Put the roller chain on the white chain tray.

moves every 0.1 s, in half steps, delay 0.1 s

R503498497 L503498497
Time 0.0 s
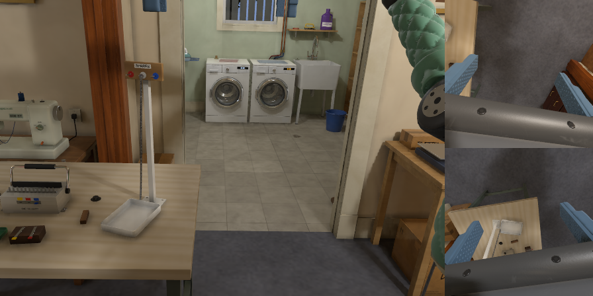C522 R539500484500600500507500400110e642480548 L475499385500600500507500400110e530471273

R490504502503504503500
R472512510508510507500
R452522517512518510500
R437528522515524513500
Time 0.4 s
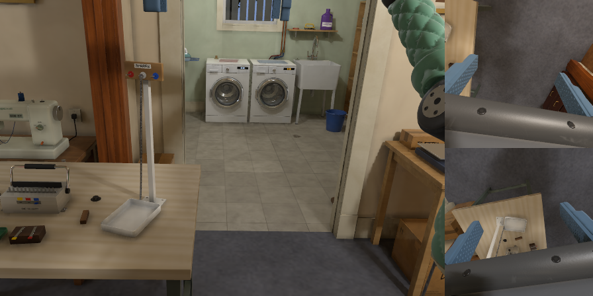C522 R534503487497600504502504400110e641479548 L475499385500600500507500400110e530471273

R431530523516526515500
R432530525518526517500 L503496497
R436528526518526518500
R438526526518528518500
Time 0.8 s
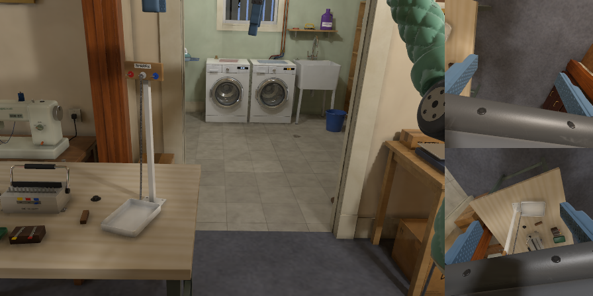C522 R520509492490598516484514402110e636471543 L475499385500600500507500400110e530471273

R440524523518528517500
R440524523516526517500
R440524523516526519500
R442524523518528518500
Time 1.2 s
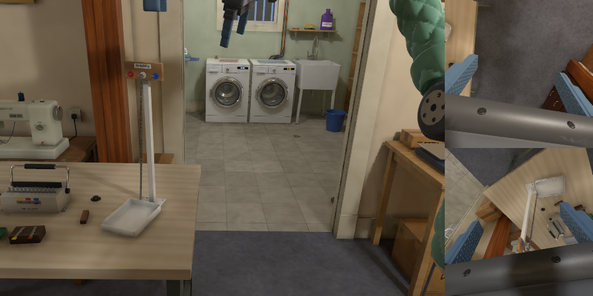C522 R505516498483593533460524412110e629462537 L475499385500600500507500400110e530471274

R444524523518528517500
R445522522518526517500
R445522522518526517500e421482474
R447520522518526517500e414504490
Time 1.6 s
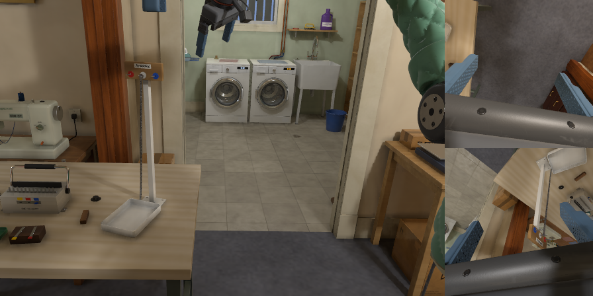C522 R492522504481585549440529426110e618453529 L475499385500600500507500400110e530471274

R447522522518526517500e413504484
R450522523518526517500e411512487
R449520521518526517500e409514485
R449520519518526517500e407510479
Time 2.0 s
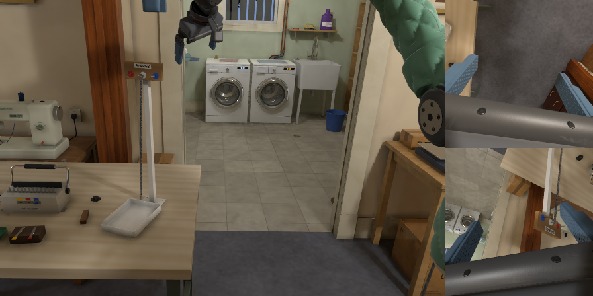C522 R481527509483577562424530442110e603454527 L475499385500600500507500400110e530471274

R449520517518526517500e404522484
R451520519518526517500e405522480
R449522521516526517500e405526478
R447522522518526517500e401534479
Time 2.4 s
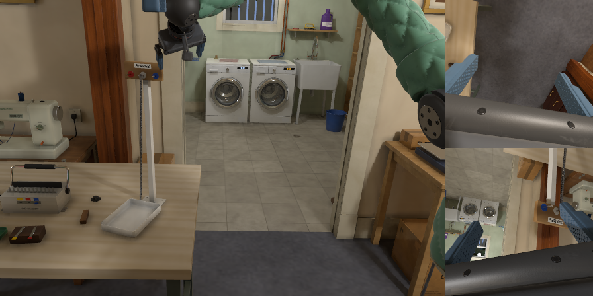C522 R469533514488566574411526462110e587457524 L475499385500600500507500400110e530471273

R450524523518526515500e401530469
R447522522518528517500
R447520518518526517500
R447522518518524515500e401546467
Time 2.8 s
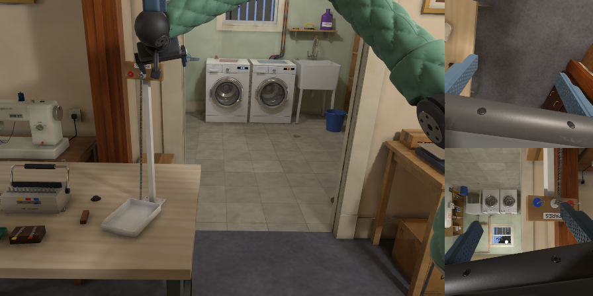C522 R455539520499554584402517488110e569461517 L475499385500600500507500400110e531470274

R445522520518526515500e402562474
R444528525518526517500e399558459
R442528523518526517500
R439526522518526515500
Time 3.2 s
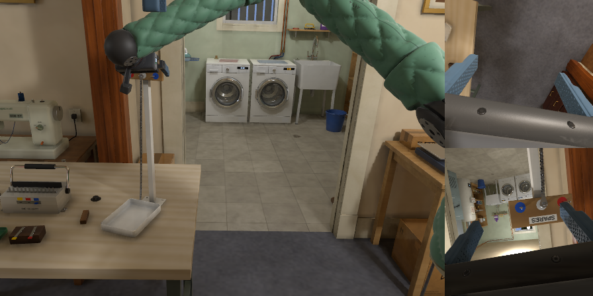C522 R442546525511543590401506510110e551470511 L475499385500600500507500400110e531470273

R444522516515522513500
R456520514513518512500
R474510510508512508500
R493500504
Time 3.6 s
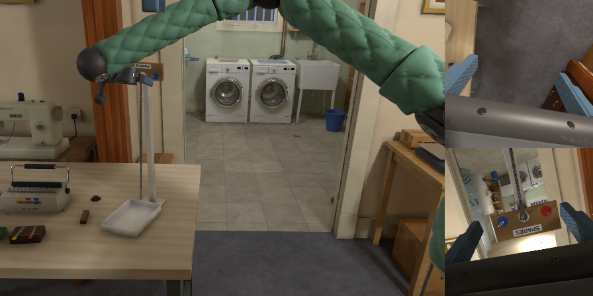C522 R430552529523535591404496526110e535479501 L475499385500600500507500400110e531470273

hold
hold
hold
R501496496
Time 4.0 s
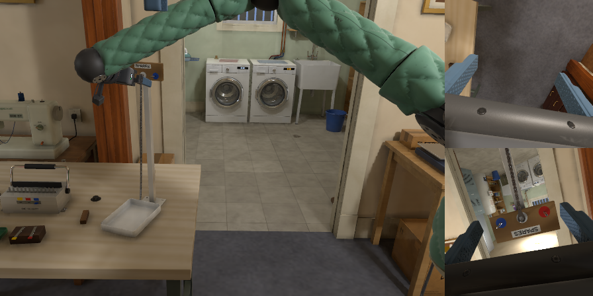C522 R429552530523535591404494527110e533480500 L475498385500600500507500400110e531470273

hold
R501494496
R503492495
hold
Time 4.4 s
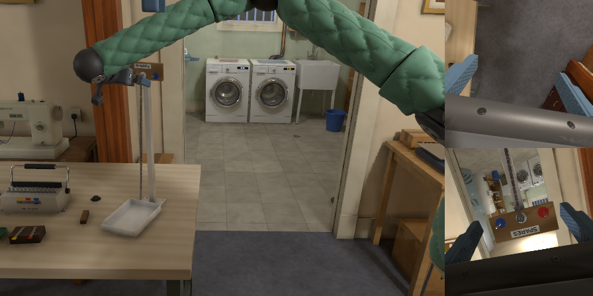C522 R429552529523534591404495527110e533481499 L475499385500600500507500400110e531470273

hold
hold
R509502512502500500460
R512510526502500500460
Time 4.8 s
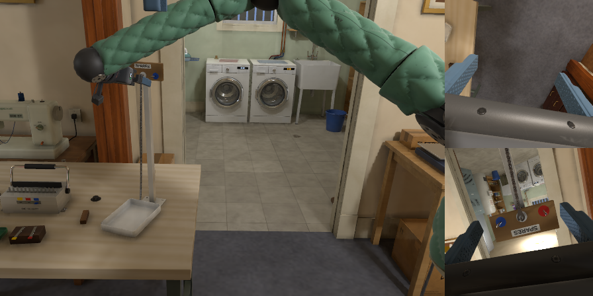C522 R429551529523534591404494527110e533480499 L475499385500600500507500400110e531470273

R514516538500500502460
R515516540500500502460
R515516540500500500460
R514514538
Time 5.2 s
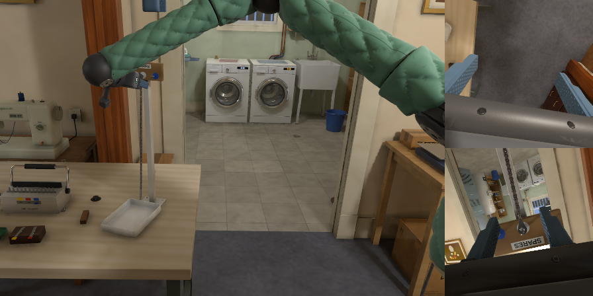C522 R432556538523534591404494527047e535482504 L475499385500600500507500400110e531470273

R513510530
R511506520
R506502511
hold
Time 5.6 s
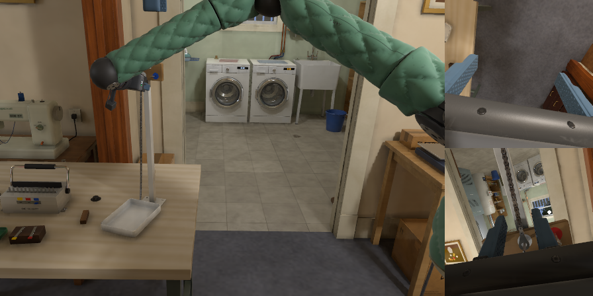C522 R433559544523534591404494527036e536484507 L475499385500600500507500400110e531470273

hold
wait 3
R506494499
R508494498
R506494499
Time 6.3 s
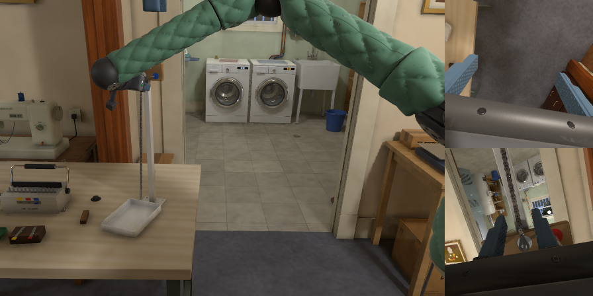C522 R434559545523534591404494527036e537484508 L475499385500600500507500400110e531470273

hold
hold
R503496497500500500464
hold
hold
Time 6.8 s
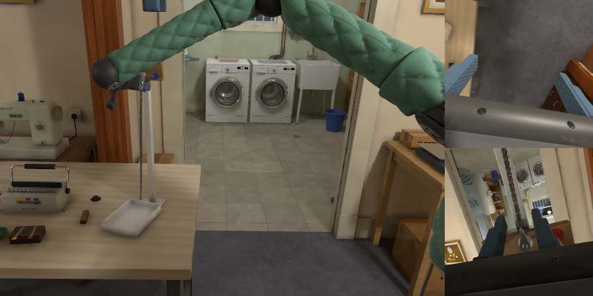C522 R434559545523534591404494527036e537484508 L475499385500600500507500400110e531470273

hold
hold
hold
hold
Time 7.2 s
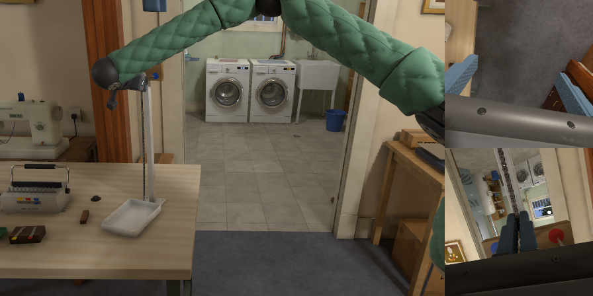C522 R434559545523534591404494527005e537484508 L475499385500600500507500400110e531470273

hold
hold
hold
R501492487504500499500
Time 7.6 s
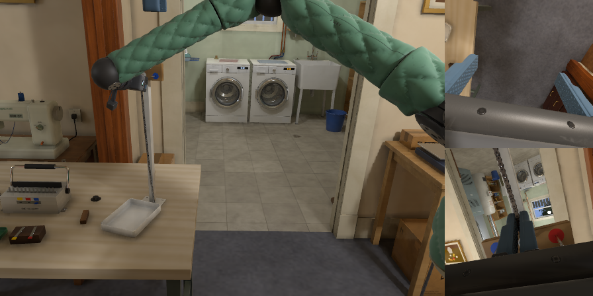C522 R434559545523534591404494527005e537484508 L475499385500600500507500400110e531470273

R497488476506500499500
R493486469508500498500
R491484469507498496500
R491478467503498493500
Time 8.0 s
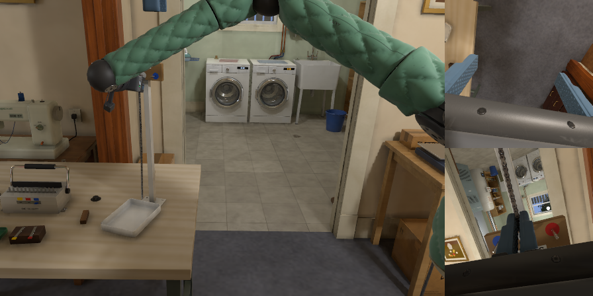C522 R432558540523530593404494526005e535484505 L475499385500600500507500400110e531470273

R488472462498498490500
R484476446496498493500
R480488429498498498500
R476494419496498501500e453528455
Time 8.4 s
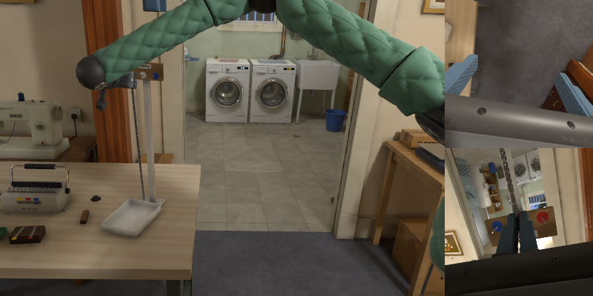C522 R429554532524530593403500525005e532482499 L475499385500600500507500400110e531470273

R475496415496500501500e454542467
R477496423496500501500e456550477
R480496437496500501500e461550480
R486494454e465546481
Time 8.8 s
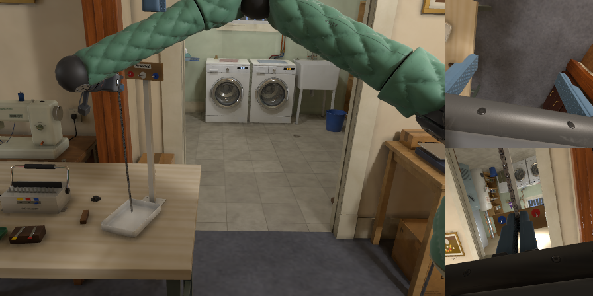C522 R422554513522533592403500524005e526486494 L475499384500600500507500400110e531470273

R493496469498500500500e471538482
R499494484e475528481
hold
hold
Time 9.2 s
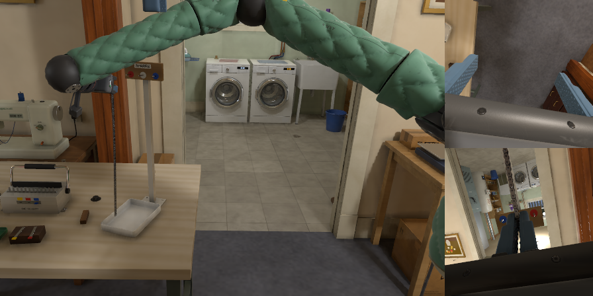C522 R420554508523534591403500524005e524490494 L475499385500600500507500400110e531470273

hold
hold
R503496497
R503496497
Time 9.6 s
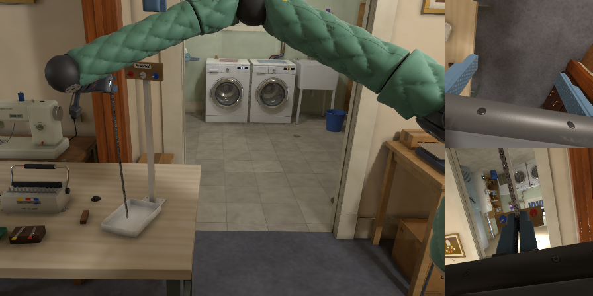C522 R420554508522534591403500524005e524490494 L475499385500600500507500400110e531470273

R503496497
R503496497
hold
hold
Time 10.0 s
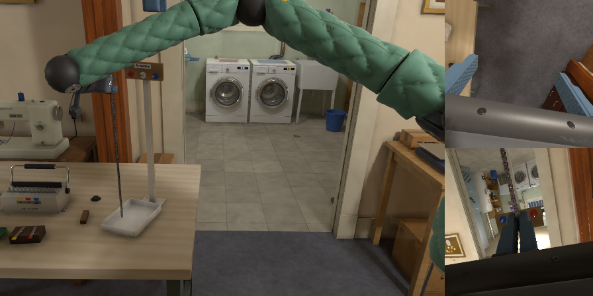C522 R420554508523534591403500524005e524490494 L475499385500600500507500400110e531470273

hold
hold
R503496497 L503498497
R503504497e480528484 L503506497e488520513
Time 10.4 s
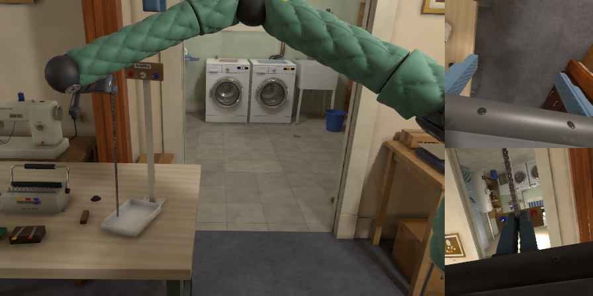C522 R420554508523534591403500524005e524490494 L475499385500600500507500400110e531470273

R503516497e480542484 L503518497e488532513
R504530499e480554484 L503530497e488546513
R502540500e480560484 L503542497e488554511
R502546498e480564484 L503548497e486558509
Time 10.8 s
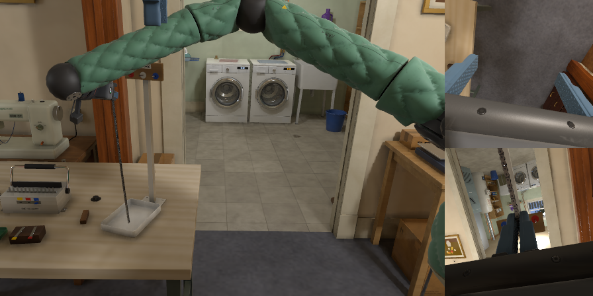C522 R420558508522534591403500524005e523494494 L475503385500600500507500400110e531474273

R503540497e480560484 L502542498e488554511
R505536497e482558483 L503538497e488552513
R505532497e482558483 L505534497e488550513
R503534497e480560484 L505536497e488552513
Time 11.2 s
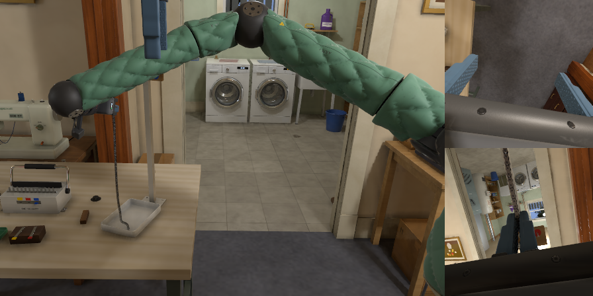C522 R420570508522534591403500524005e523504494 L475514385500600500507500400110e530484273

R504536499e480560484 L503536497e488552513
R502534500e482558483 L502536500e488550513
R502534498e482556483 L502536500e488550513
R503530497e482554483 L503532497e490548512
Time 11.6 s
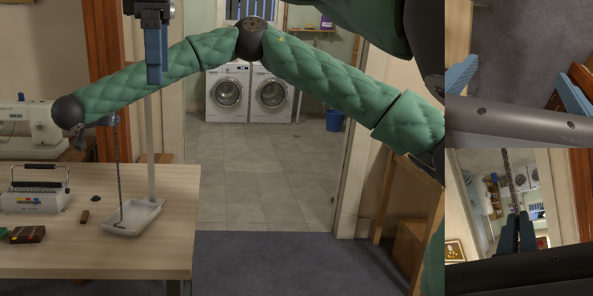C522 R420578508522534591403500524005e523513494 L475523385500600500507500400110e530493273

R503534497e482556483 L503534497e490550510
R503532497e482558483 L503534497e488550513
R503528497e482554483 L503530497e490548512
R504520499e484550485 L503522497e493544514
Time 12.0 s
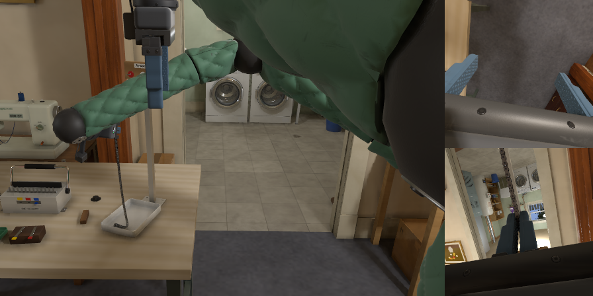C522 R420586508522534591403500524005e523521494 L475531385500600500507500400110e530501273

R504506499 L503508497
hold
hold
hold
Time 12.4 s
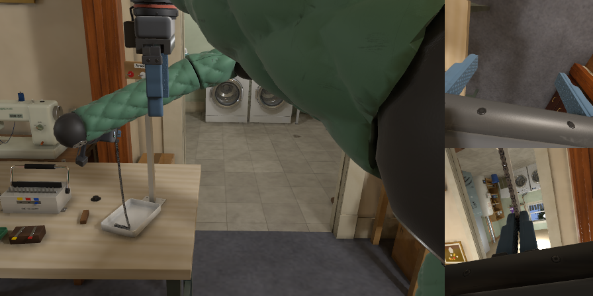C522 R420588508522534591403500524005e524525494 L475533385500600500507500400110e531505274

R502498498
hold
hold
hold
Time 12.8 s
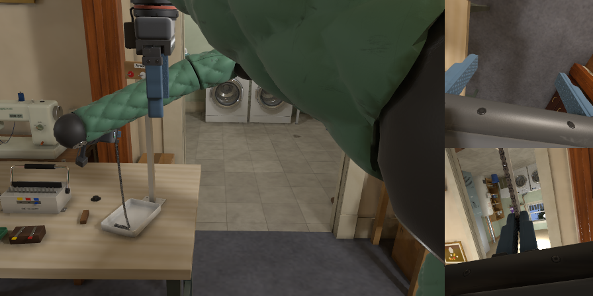C522 R420589508523534591403500524005e523525494 L475534385500600500507500400110e531505274

hold
hold
R506510511494500501500
R509526525488500503500
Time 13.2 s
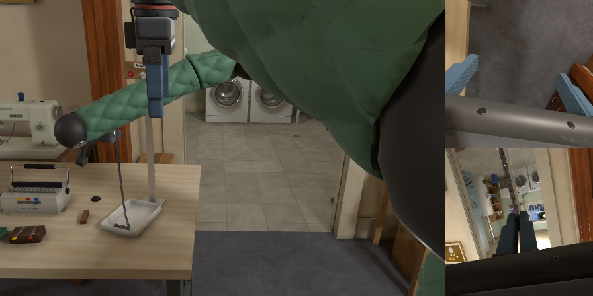C522 R420589508522534591403500524005e523525494 L475534385500600500507500400110e531505274

R513542540485500505500
R513554548479500507500
R516562554475500506500
R516568554473500506500
